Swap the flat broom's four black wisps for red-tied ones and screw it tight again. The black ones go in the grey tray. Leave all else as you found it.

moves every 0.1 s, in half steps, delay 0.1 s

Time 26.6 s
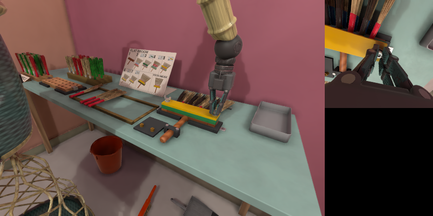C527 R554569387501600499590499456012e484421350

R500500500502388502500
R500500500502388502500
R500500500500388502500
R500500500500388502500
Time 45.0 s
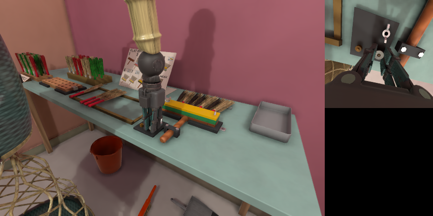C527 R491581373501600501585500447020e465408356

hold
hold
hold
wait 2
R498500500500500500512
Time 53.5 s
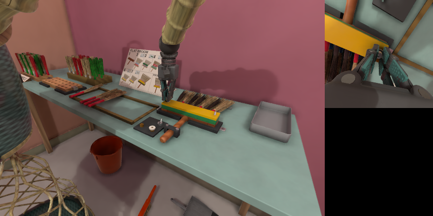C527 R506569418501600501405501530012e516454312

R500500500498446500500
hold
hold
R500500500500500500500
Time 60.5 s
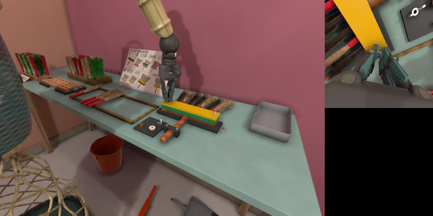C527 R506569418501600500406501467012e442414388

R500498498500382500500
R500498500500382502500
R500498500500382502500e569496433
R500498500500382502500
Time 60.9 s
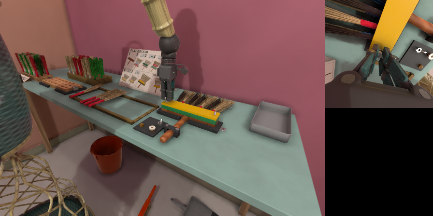C527 R506569418501600500465500406012e454412375

R500498500500382502500
R500498500500382502500
R500498500500382502500e569514433
R500498500500382502500
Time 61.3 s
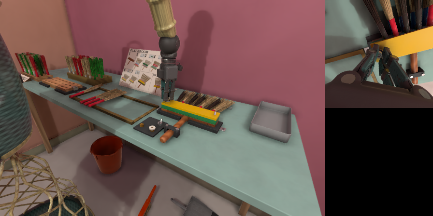C527 R506569418501600500551500414012e467412362

R500498500500382502500e573524429
R500498500500382502500
R500498500500382502500e573538427
R500498500500382502500
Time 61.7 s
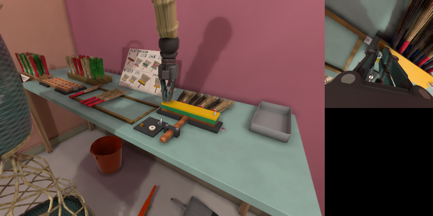C527 R506569418501600500599499485012e481416348

R500498500500384502500
R500498500498384502500e567552435
R500498500498382502500
R500498500500384502500
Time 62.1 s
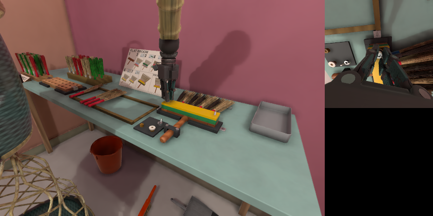C527 R506569418501600500575499566012e495426334

R500498500500386502500
R500498500500388502500e543552455
R500498500500388502500
R500498500500388502500e536548464
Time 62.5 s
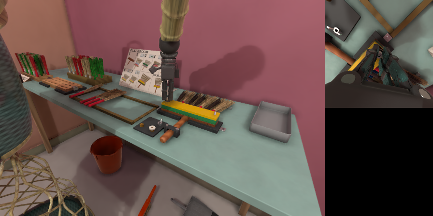C527 R506569418501600500500500600012e505436324

R500498500500390502500
R500498500500392502500e528542472
R500498500500394500500
R500498500500394500500e522540478
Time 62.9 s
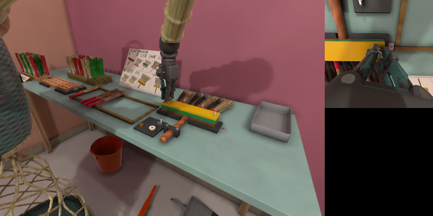C527 R506569418501600501427500568012e511445317

R500498500498392500500
R500498500498402500500
R500498500498442500500
R500498500498480500500
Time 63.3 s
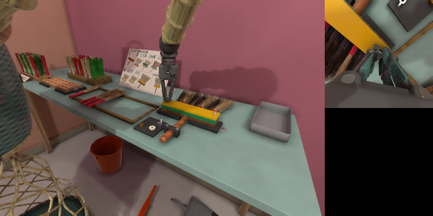C527 R506569418501600501400501502012e515453313

hold
hold
R500500500500500500500
hold
hold
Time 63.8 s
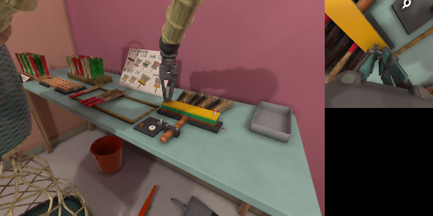C527 R506569418501600501400501498012e515453312

hold
R500500500500502500538
hold
hold
hold
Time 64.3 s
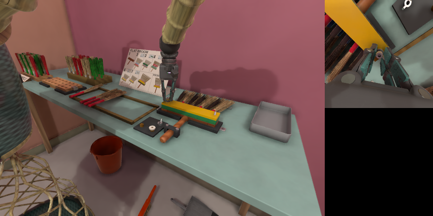C527 R506569418501600501400501498031e515453312

hold
hold
R498500500500506500500
R498500500498540500500
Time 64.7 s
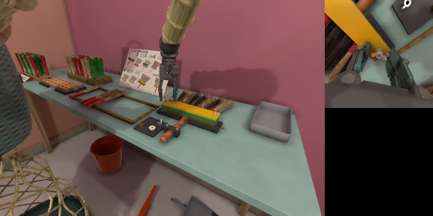C527 R506569418501600501400501498050e515453312

R498498500498578500500e488478516
R498498502500598500500
R498498500500606500500
R500498500500608500500e478464520
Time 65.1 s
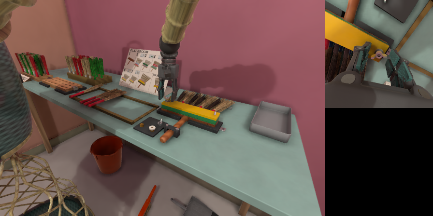C527 R506569418501600500411500545050e513449315

R500500502500606500500
R500500500500608498500e476462526
R498498500500610498500
R498498500500612500500
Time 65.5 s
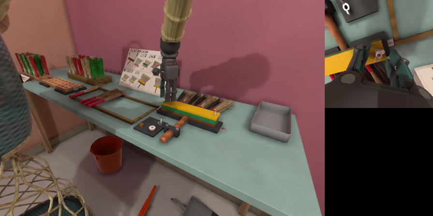C527 R506569418501600500470500595050e508441320

R498498500500612500500e462454537
R498498500500612498500
R500498500500612498500
R500498502500612500500e453456547
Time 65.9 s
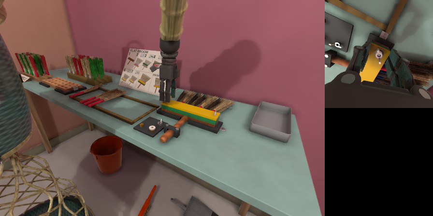C527 R506569417501600500551500586050e500431329

R498500502500612500500
R500500500500612500500
R500498500500612498500e443460557
R498498500500612498500
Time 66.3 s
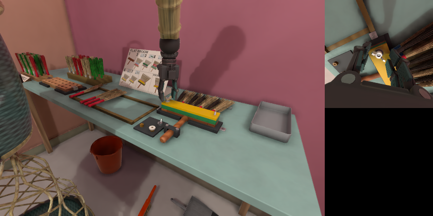C527 R506569418500600500598500520050e489421340

R498500500500612500500
R500500500500610500500
R500498500500610500500
R498498500500612500500
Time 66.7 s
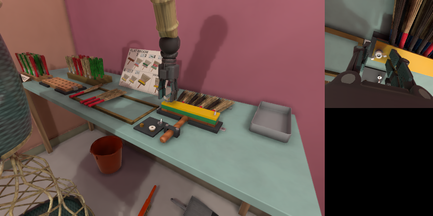C527 R506569418500600500580500440050e476414353

R498500500500612500500
R500500500500612498500e441492557
R500498500500610498500
R498498500500610500500
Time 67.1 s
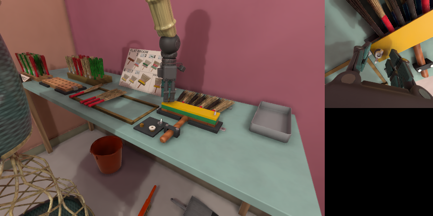C527 R506569417501600500509500400050e463411366

R498498500500612500500
R500500502500612500500
R500500502500610500500
R500500500500610500500
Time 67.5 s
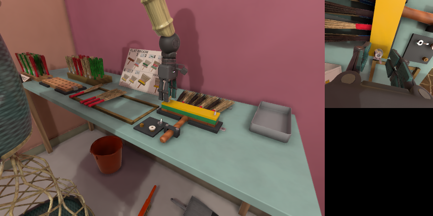C527 R506569418501600500432501427050e451412379

R498500498500612500500e441518559
R498500500500586498500
R500500502500542498500
hold
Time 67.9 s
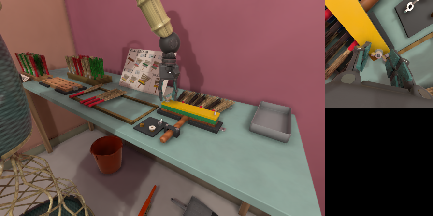C527 R506569417501600500400501494050e439415391

hold
hold
R498500500500498500460
R498500500500500500460
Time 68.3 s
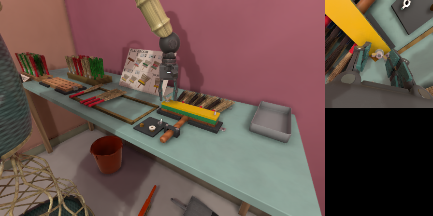C527 R506569418501600500400501499050e438415392

R500500500500500500460
R500498500500500500478
hold
hold
hold
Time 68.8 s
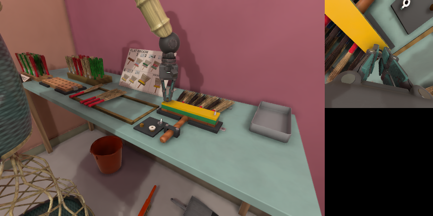C527 R506569418501600500400501499012e438415392

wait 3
R500498500500474500500
R500498500500428500500
R500498500500396502500
R500498498500386502500e565484435
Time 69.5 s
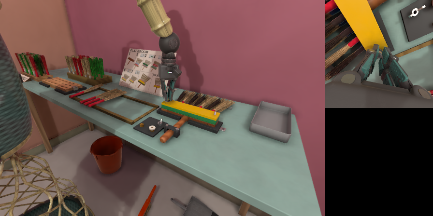C527 R506569418501600500406501465012e442414388

R500498500500386500500
R500498500500386502500e567492435
R500498500498386502500
R500498500500386500500
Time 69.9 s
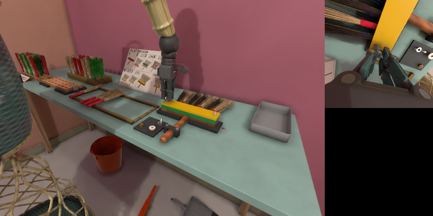C527 R506569418501600500465501406012e455411375

R500498500500386502500e567504435
R500498500500386502500
R500498500500386502500
R500498500500386502500e567518433
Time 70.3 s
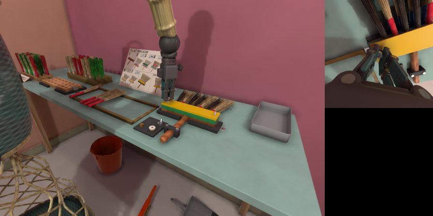C527 R506569418501600500547500412012e467412362

R500498500500386502500
R500498500500386502500e569528431
R500500500500386502500
R500500500500386502500e569540431
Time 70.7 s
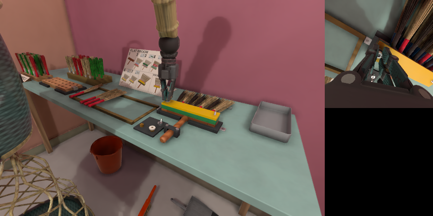C527 R506569418501600500598499478012e480416349

R500500500500386502500
R500500500500386502500e563548437
R500500500498386500500e561550441
R500500500498386500500
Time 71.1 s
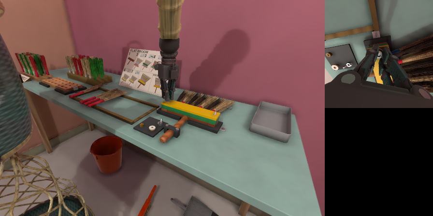C527 R506569418501600500581499559012e494425335

R500500500500386502500
R500500500500386502500
R500498500498386502500e539550459
R500498500498388502500
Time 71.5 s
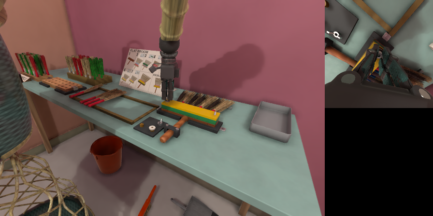C527 R506569418501600500508500600012e504435325

R500498500500392502500
R500498500500394500500e528542472
R500496500500394500500
R500496500500394502500
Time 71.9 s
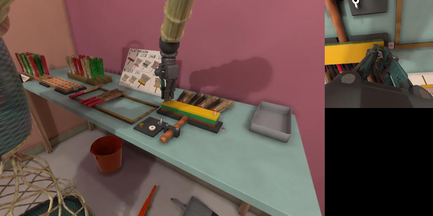C527 R506569418501600500434500575012e510445318

R500494500498400500500e518532482
R500494500500438500500
R498498500500478500500
hold
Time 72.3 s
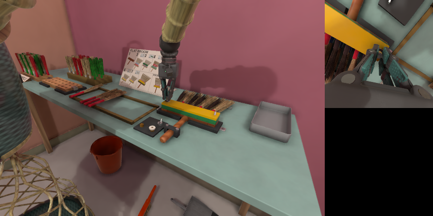C527 R506568418501600501404500527012e514451313

hold
R498498500
R498492500
R498486500
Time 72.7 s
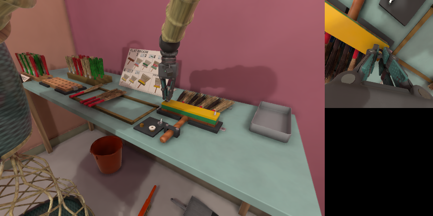C527 R506568418501600501404501526012e514451313

R496480496500506502500
R488482486500522502500
R480488474500540500500
R467498456498564500500e486472478
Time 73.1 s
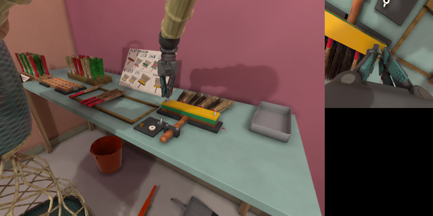C527 R504564416500600501407500537012e513449311

R457504445498584500500e482468472
R453508439500592500500e478464470
R455508437500594500500e474460474
R457512441498596500500e474460482
